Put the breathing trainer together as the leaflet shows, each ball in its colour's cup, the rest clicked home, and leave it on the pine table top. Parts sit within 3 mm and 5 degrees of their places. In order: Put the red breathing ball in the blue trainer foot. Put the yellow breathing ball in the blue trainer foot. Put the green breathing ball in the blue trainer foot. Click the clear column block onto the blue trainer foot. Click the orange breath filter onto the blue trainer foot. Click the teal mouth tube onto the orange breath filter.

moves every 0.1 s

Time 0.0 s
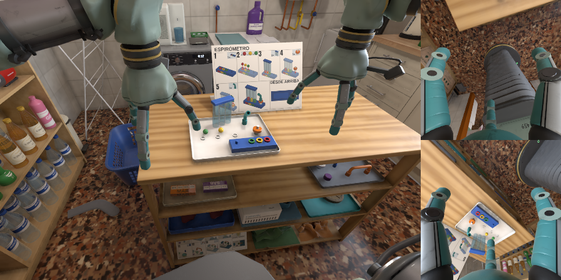C540 R570566357500600500408500461142t500418647i571541647m429541647e612509300 L473565332500600500592500539142t500582647i571459647m429459647e417519290 E477540

R499498498 L499499498
B501497497
B505491491
R501499499 B510481482
B515471472
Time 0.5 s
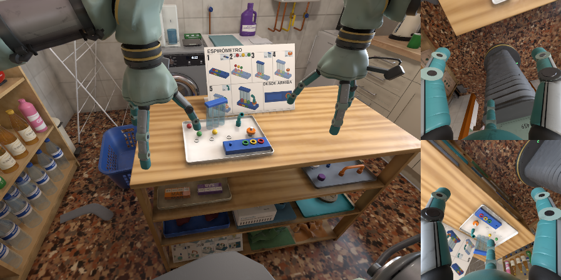C540 R571565358500600500408500461142t500418647i571541647m429541647e612509302 L473565333501600500592499539142t500582647i571459647m429459647e418519289 E477540

B518462463
B522454456
B525448450
B527443445
B528439442
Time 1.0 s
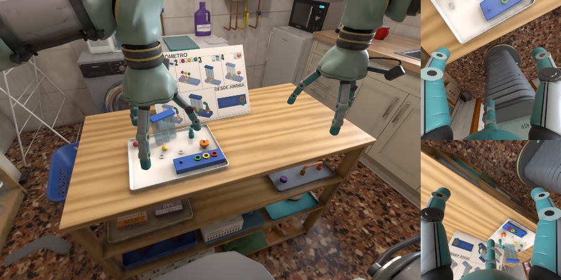C540 R570566357500600500408500461142t500418647i571541647m429541647e609509300 L473565332500600500592500539142t500582647i571459647m429459647e415519285 E477540

B528437440
B528437440
B528439441
B527442444
L498498497 B525447449
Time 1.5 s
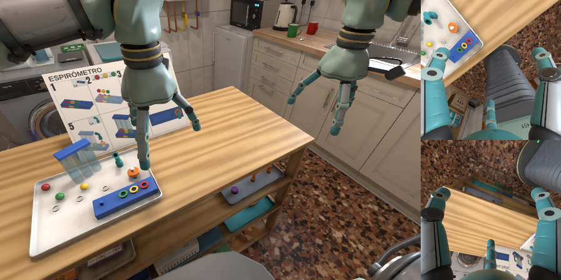C540 R570566357500600500408499461142t500418647i571541647m429541647e608509299 L472565331500600500592500539142t500582647i571459647m429459647e414519285 E477540

B522453456
B519461463
B515470471
B510480479
B505489489
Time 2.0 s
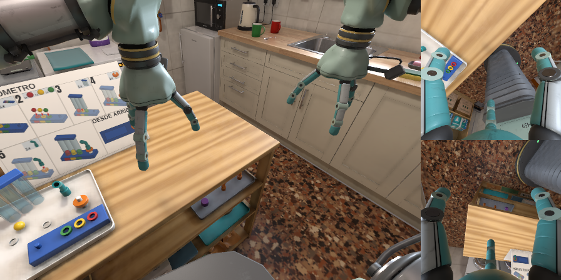C540 R569566357499600500408499461142t500418647i571541647m429541647e610509299 L472565331500600500592500539142t500582647i571459647m429459647e415519287 E477540

hold
hold
hold
hold
hold
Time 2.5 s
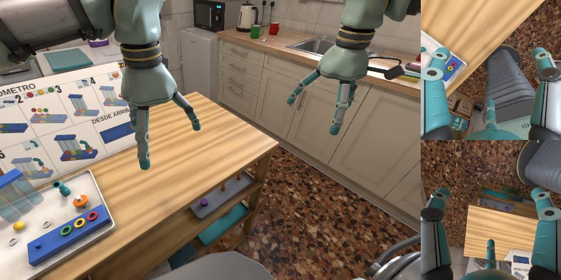C540 R570565357500600500408500461142t500418647i571541647m429541647e612509301 L473565332500600500592500539142t500582647i571459647m429459647e418519290 E477540

hold
hold
hold
hold
hold
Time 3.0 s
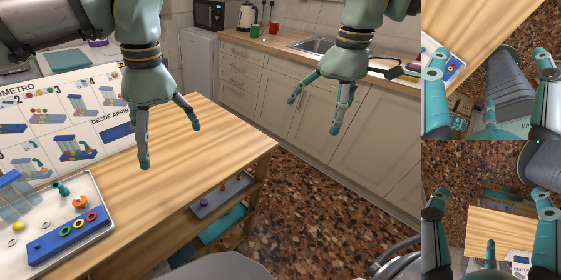C540 R570565357500600500408500461142t500418647i571541647m429541647e612509300 L473565332500600500592500539142t500582647i571459647m429459647e417519290 E477540

R500499499
R500499499
E509500
E533500
E566501
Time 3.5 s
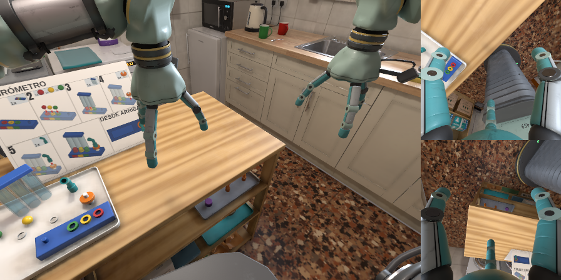C540 R578566353500600500405500467142t500418647i571541647m429541647e616509293 L479565333500600500594500533142t500582647i571459647m429459647e422519295 E481540

E601501
E626501
E640501
E637502
E620502
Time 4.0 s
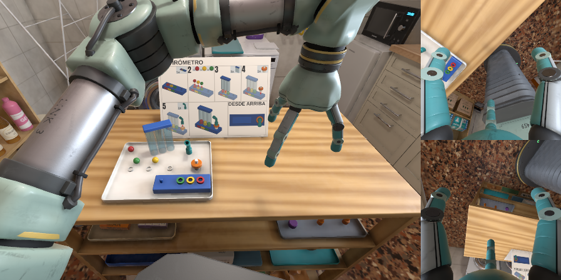C540 R638565279500600500405500532142t500418647i571541647m429541647e631509209 L547565324500600500595500469142t500582647i571459647m429459647e478519329 E519541

E589501
E553500
hold
hold
hold
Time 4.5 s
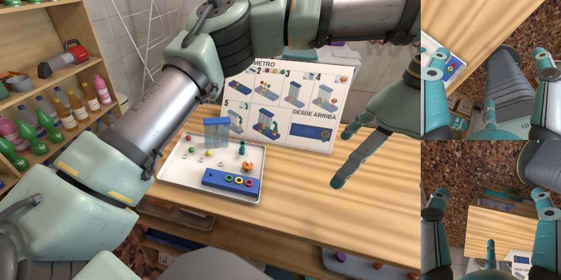C540 R646565244500600500416500554142t500418647i571541647m429541647e622509177 L569565310500600500585500447142t500582647i571459647m429459647e503519331 E533541

hold
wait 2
L489500508500499500500
L480502517500498500500t500496500i496502500m504502500
L470504527500497500500t500495502i494504503m506504503
L466505531500496500500t500486504i482511505m518511505
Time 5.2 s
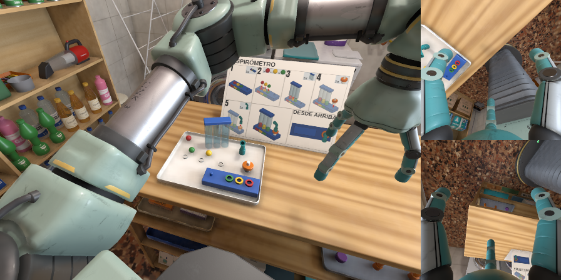C540 R646565244500600500416500554142t500418647i571541647m429541647e622509177 L562566316500600500586500449138t500578648i567462648m433462648e497520335 E533541

L463505533500496500500t500497499i497502499m503502499
L463505533500496500500t500500498
L463504533500496500500t500503497i505497496m495497496
L463505533500496500500t500498499i499500498m501500498
L463505534500496500500t500495500i497502500m503502500
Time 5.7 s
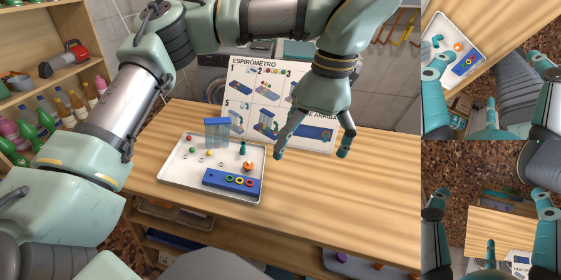C540 R646565244500600500416500554142t500418647i571541647m429541647e623509177 L548569330500600500589500454129t500574647i563464646m437464647e480522343 E533541

L463505534500496500500t500492501i491505502m509505502e464509512
L463505534500496500500t500481502i477513502m523513502
L463505534500496500500t500497500i497502500m503502500
L463505534500496501500t500502499i502499498m498499498
L463505533500496501500t500505498i505497498m495497498
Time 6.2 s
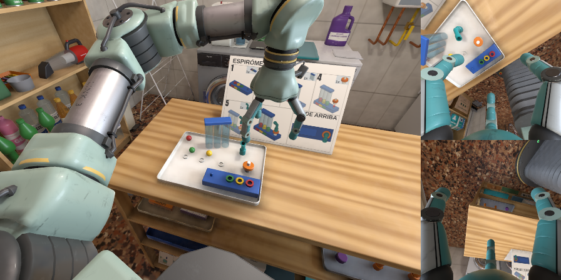C540 R646566244500600500416500554142t500418647i571541647m429541647e623509177 L530572347500600499592500460109t500565647i553470647m447470647e462525348 E533541

L463505533501496500500t500499499
L463505533501496500500t500493500i497502500m503502500
L463505534501496500500t500490500i491505500m509505500
L463505534500496500500t500483500i481511499m519511499
L463505534500496500500t500498500i498501500m502501500
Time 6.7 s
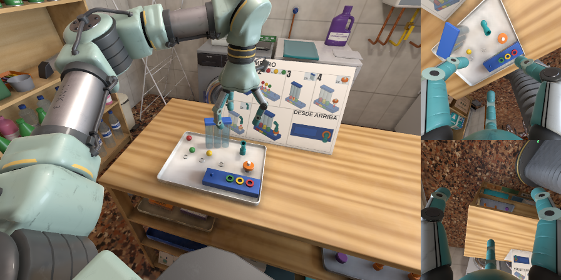C540 R646566244500600500416500554142t500418647i571541647m429541647e623509177 L514575363500600500594500466081t500551647i541477646m459477646e447527348 E533541

L463505534500496500500t500502500i501499500m499499500
L463505534500496500500t500504500
L463505533500496500500t500498500i499500500m501500500
L464505533501496500500t500496500i498501500m502501500
L464505533501496500500t500495500i496503500m504503500
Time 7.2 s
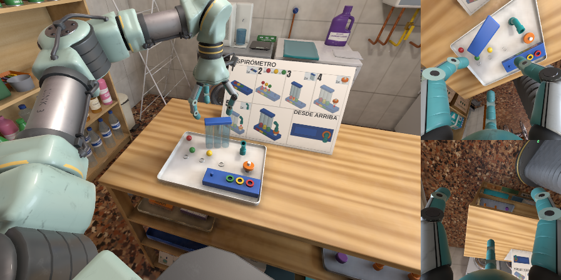C540 R646565244500600500416500554142t500418647i571541647m429541647e623509177 L498578378500600500596500472086t500552647i544475647m456475647e436529347 E533541

L464505534501496500500t500495500
L463505533500496501500t500495500i496503500m504503500
L463505533500496501500t500495500i496502500m504502500
L465506532500496500500t500495500
L472511526501497500500t500494499i492504499m508504499
